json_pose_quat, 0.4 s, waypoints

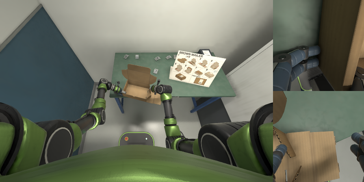R 536 -196 102, 40 -29 -87, -30 -94 17, 116, tips 0 -67 146, 12 66 146, -12 66 146. L 537 136 12, 4 -40 -92, -25 -89 38, 4, tips 0 15 143, 12 -5 142, -12 -5 140. Base. Head 0 62. Camera 94 1 913, 47 0 -88, 0 -100 0
{"right": {"position": [0.536, -0.196, 0.102], "rotation": [0.121, 0.958, -0.129, 0.226], "gripper": 0.116, "thumb": [0.000, -0.067, 0.146], "index": [0.012, 0.066, 0.146], "middle": [-0.012, 0.066, 0.146]}, "left": {"position": [0.537, 0.136, 0.012], "rotation": [0.201, 0.971, -0.120, 0.043], "gripper": 0.004, "thumb": [0.000, 0.015, 0.143], "index": [0.012, -0.005, 0.142], "middle": [-0.012, -0.005, 0.140]}, "base": [0.000, 0.000, 0.000], "head": [0.001, 1.082]}

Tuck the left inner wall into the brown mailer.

{"right": {"position": [0.550, -0.197, 0.101], "rotation": [0.119, 0.960, -0.116, 0.227], "thumb": [0.000, -0.067, 0.145], "index": [0.012, 0.065, 0.146], "middle": [-0.012, 0.066, 0.147]}, "left": {"position": [0.535, 0.132, 0.001], "rotation": [0.206, 0.970, -0.120, 0.046], "gripper": 0.000, "thumb": [0.000, -0.011, 0.129], "index": [0.012, 0.007, 0.136], "middle": [-0.012, 0.006, 0.137]}}
